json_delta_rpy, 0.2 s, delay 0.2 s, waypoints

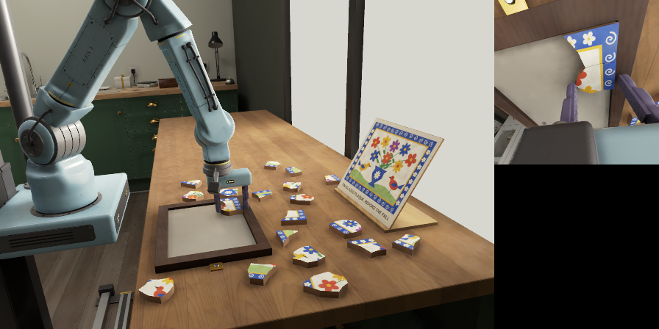R 439 -119 32, 0 0 -100, 100 1 0, 56. Base. Camera 358 -933 397, 18 94 -30, 98 -20 -5

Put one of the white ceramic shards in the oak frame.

{"arm": {"position": {"x": 13.2, "y": 2.9, "z": 19.3}, "rotation": {"roll": 0.2, "pitch": 0.0, "yaw": -0.7}, "grip": 0.85}}
